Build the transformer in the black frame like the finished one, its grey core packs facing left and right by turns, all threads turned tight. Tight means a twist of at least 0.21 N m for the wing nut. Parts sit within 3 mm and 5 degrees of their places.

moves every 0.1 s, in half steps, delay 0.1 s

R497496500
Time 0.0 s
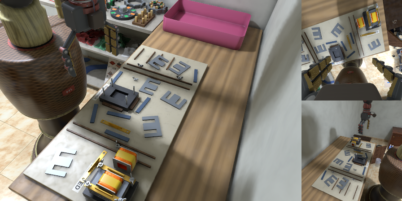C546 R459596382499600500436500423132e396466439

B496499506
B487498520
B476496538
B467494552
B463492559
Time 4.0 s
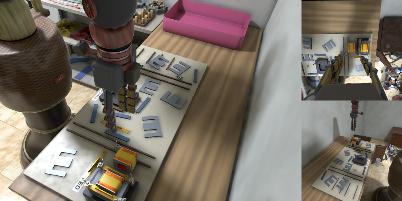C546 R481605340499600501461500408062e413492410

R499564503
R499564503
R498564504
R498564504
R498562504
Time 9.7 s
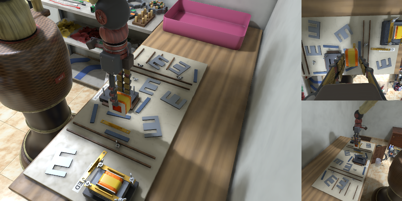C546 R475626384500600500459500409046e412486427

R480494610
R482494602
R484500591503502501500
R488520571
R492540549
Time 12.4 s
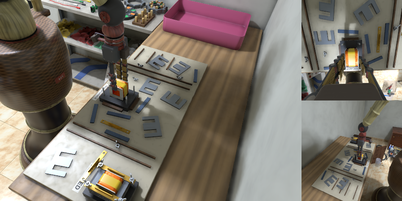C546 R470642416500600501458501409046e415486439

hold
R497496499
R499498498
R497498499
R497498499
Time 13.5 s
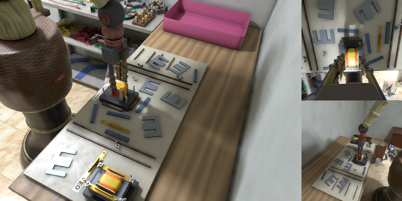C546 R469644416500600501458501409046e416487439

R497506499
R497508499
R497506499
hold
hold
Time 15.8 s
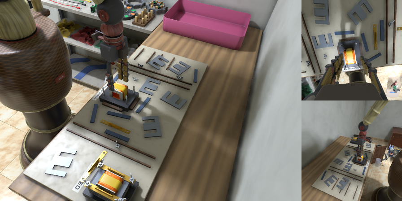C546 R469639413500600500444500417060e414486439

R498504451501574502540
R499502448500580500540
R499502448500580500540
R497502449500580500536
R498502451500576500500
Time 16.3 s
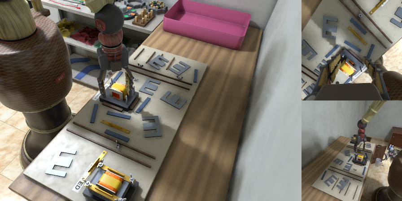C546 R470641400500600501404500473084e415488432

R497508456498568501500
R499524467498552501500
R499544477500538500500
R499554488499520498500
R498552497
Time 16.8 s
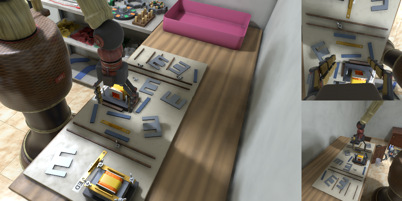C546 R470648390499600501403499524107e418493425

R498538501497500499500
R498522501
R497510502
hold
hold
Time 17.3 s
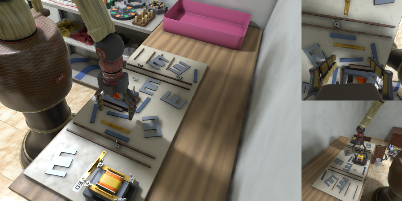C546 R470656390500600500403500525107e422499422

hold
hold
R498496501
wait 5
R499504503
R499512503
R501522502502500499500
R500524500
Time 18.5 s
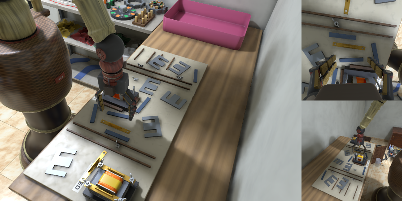C546 R470658390500600500403500525107e423500422

R497520499
R499510498
R498504501
hold
hold
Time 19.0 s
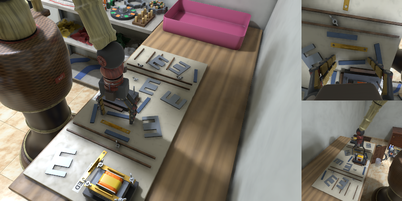C546 R470663390500600501403500525107e425503420

R498496501500500500477
hold
hold
hold
hold
hold
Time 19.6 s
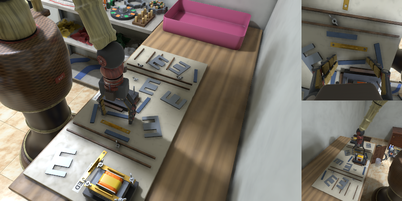C546 R470663390500600501403500525098e425503420

hold
hold
hold
hold
R497486499
R497470502
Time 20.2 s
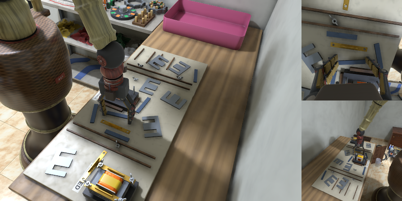C546 R470663390500600501403500525095e425503420

R492452510500506500500
R485444520500510500500
R475450534500516500500
R469462543500522500500
R471484539500520500500
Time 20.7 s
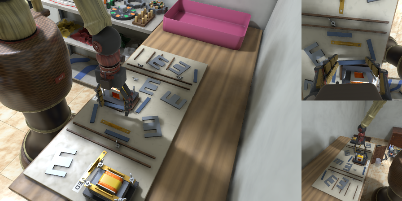C546 R467652395501600500405500532095e419495426

R479502529501514502500
R490522517501508502500
R498532511
R501526509
R502512511
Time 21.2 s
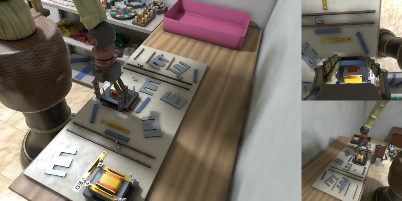C546 R463655402500600500409500542095e419494428

R500502507
hold
hold
hold
hold
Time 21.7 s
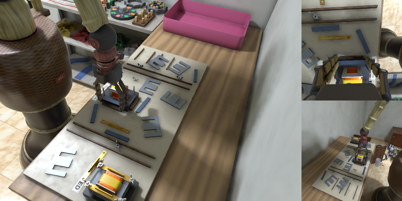C546 R464657403500600500409500542095e420495429

hold
hold
hold
R497496499500500500511
hold
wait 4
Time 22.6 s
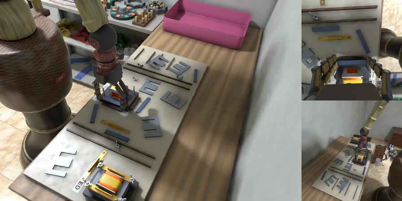C546 R464657403500600500409500542106e420495429

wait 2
R498488497
R497474495
R498452497
R499438498500502500500
R513436494500510500500
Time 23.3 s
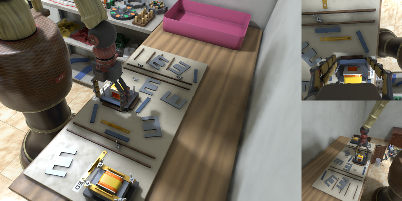C546 R463652402500600500409500542106e417492430

R532446486500520500500
R555468475503534501500
R574488467503544501500
R587498461500552500500
R591498460500556500500
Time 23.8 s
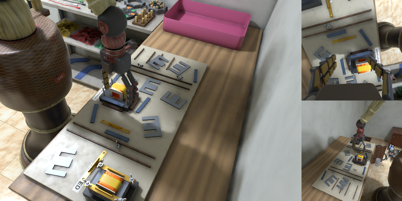C546 R475641397500600501422499563106e418490430

R592496462499558498500
R591496460499558498500
R587496461499556498500
R580502465499550498500
R563520472499540498500
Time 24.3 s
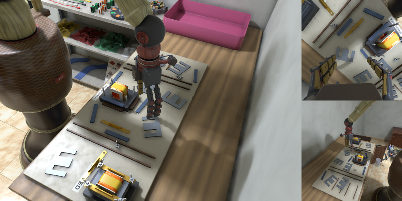C546 R500641386499600501465499594106e431502424

R544540480498528497500
R522554490498514497500
R506554498
R498542501501500497500
R496526501
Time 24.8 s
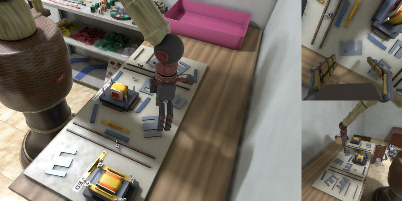C546 R511652382499600500487500599106e440515420

R497510499
hold
R497496499
hold
hold
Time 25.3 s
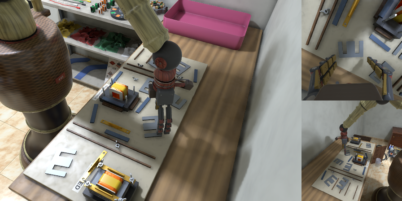C546 R511656382500600501487499599106e441517419

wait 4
R500504500
R500512500
R500522500498500501500
R499524498
R498520501
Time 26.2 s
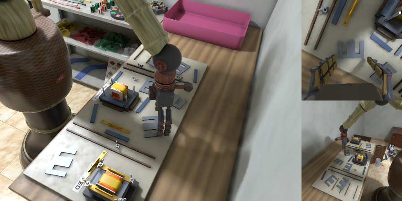C546 R511659381500600500487500599106e443519419

R498510501
R497504499
hold
hold
R498496501500500500478
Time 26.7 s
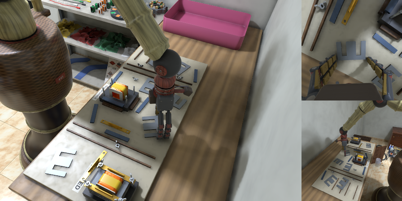C546 R511663381500600500487500599106e444521418

hold
hold
hold
hold
hold
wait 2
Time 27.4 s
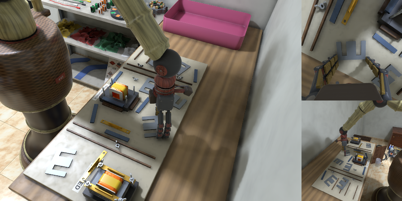C546 R511663381500600500487500599096e444521419

hold
hold
R498482501
R497462499
R497432499
R497412502
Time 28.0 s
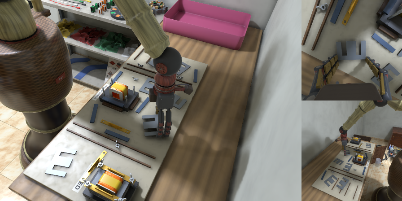C546 R512660381500600500487500599095e443519419

R493408512500494500500
R485424527501486502500
R473452550501476502500
R463476571501466502500
R453490587500458500500
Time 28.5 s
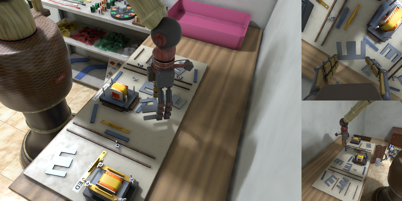C546 R509641387500600500477500597095e435505425

R450494597500454500500
R446496599501452502500
R446496599501452502500
R448496598501452502500
R448498598501452502500
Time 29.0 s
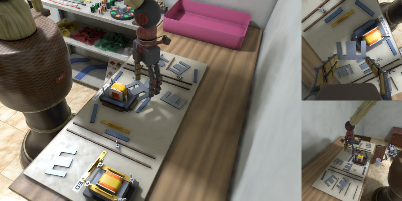C546 R495640413501600499439501579095e427494439

R450498594503454501500
R453500587503458501500
R462518569501466502500
R471540551501474502500
R485556527501486502500
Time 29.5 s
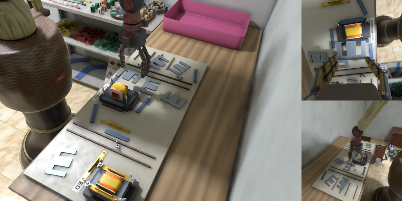C546 R483642437501600499412501548095e421488451

R494558509
R496546501
R497528499502500499500
R497508499
hold
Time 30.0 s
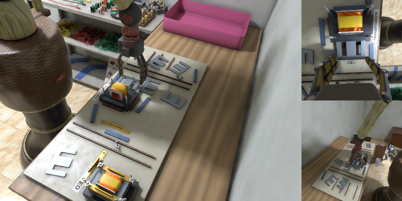C546 R481656441500600500409500542095e429496451

hold
hold
hold
R498496497
hold
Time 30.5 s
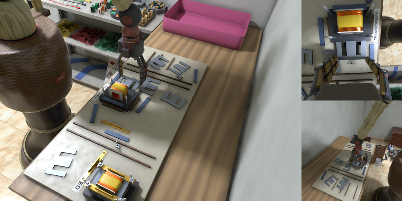C546 R481656441500600501410500543095e429496450

hold
hold
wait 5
R494498492
R489498483
R487498480
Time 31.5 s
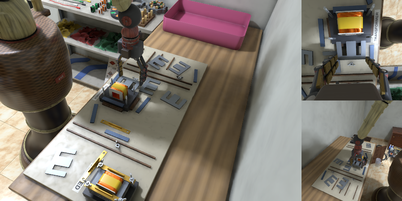C546 R481656439500600500409500542095e429496450

R488496479
R488496479497500499500
R488496479
R486496476
R484496472
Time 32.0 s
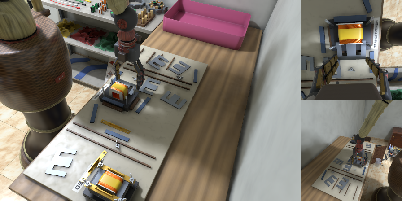C546 R478657434500600500409500543095e428496447

R485498474
R489498481
hold
hold
hold
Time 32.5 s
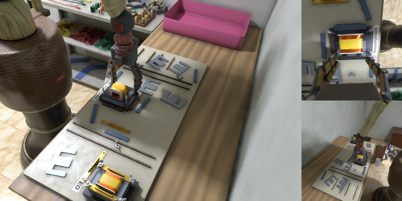C546 R476657429500600500410500543095e427496444

R497498499500500500510
hold
hold
hold
hold
hold
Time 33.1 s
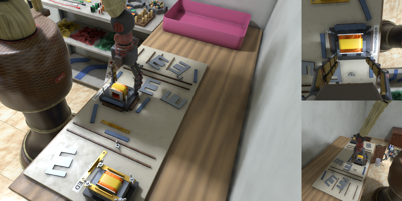C546 R476657429500600500409500543100e427496444

hold
hold
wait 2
R498486501
R501474504
R509468506500494500500
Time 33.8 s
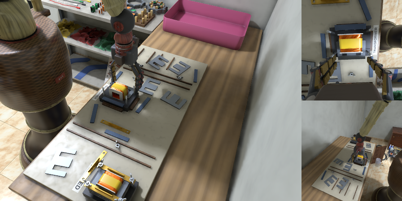C546 R476655429500600500410500543106e426496444

R520470508500486500500
R546480515500472500500
R568492522500456500500
R587498528500444500500
R597496533500436500500
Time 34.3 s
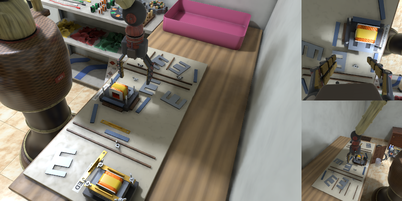C546 R488651434500600499402500518106e428495447

R601496535502434499500
R600496534502434499500
R602496533501434497500
R602494533501436497500
R601496535501436497500
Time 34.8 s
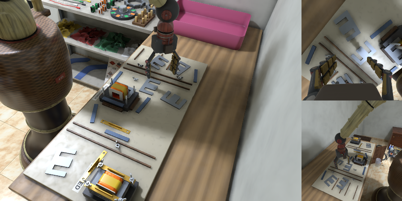C546 R516651443499600500410499457106e442505452

R600496534501434497500
R600496534500434500500
R602494533499436498500
R596496532501438497500
R587498528501442497500
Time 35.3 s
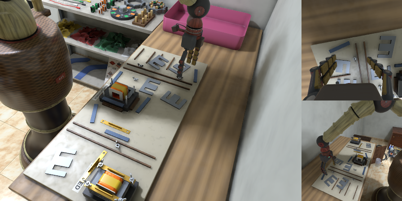C546 R545651453499600499451499413106e456521458

R566508523501454497500
R546518515501468497500
R522522507501484497500
R507518503
R497508499
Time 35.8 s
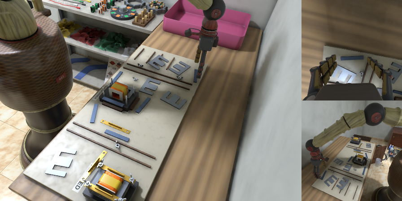C546 R559656457499600499481499402105e465536460

hold
hold
hold
R497498499
hold
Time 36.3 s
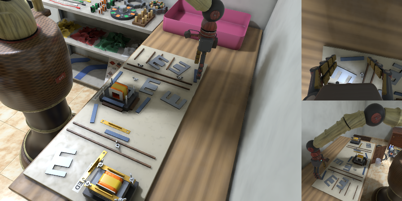C546 R559656457500600500480500402105e465537460

hold
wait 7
R494494499
hold
hold
hold
